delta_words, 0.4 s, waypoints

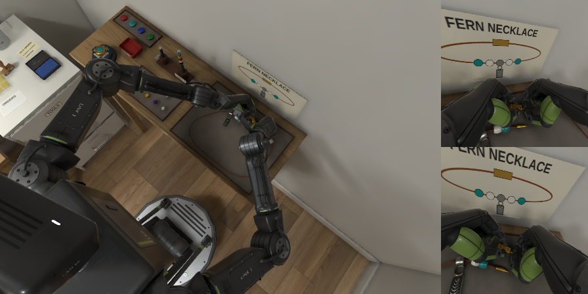R 126 894 370, -22 92 33, 84 0 54, 0, tips 16 39 106, 19 52 108, 7 45 63, -11 43 56, -22 42 51. L 108 875 390, 52 71 -48, -67 -1 -74, 0, tips 12 -39 123, 16 -58 126, 7 -45 62, -10 -43 56, -22 -42 51. Base. Camera 1795, -1 95 30, 100 1 0

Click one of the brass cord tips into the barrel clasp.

R left 4 up 1 away 2 ccw 1t506523482i506478481m500499500r501500500l500500500 L right 2 down 2 near 4 tipnear 1 cw 1t510462477i510543472m500501501r500500500l500500500 B500500500
